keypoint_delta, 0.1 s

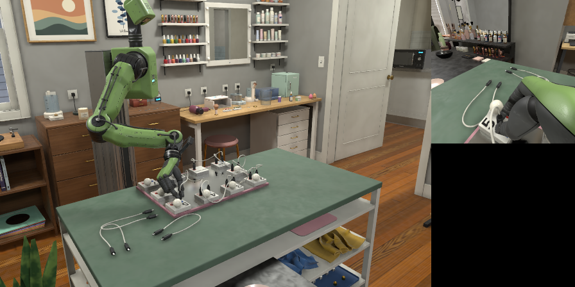R -138 520 1096, 43 82 -37, -62 -3 -78, 0, tips 14 36 125, 16 58 126, 6 44 66, -10 42 59. Base. Camera 1415, -1 29 96, 100 2 0

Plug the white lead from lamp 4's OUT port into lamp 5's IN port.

R500501500501499501501499501t502510497i501490497m500500500r500500500 B500500500
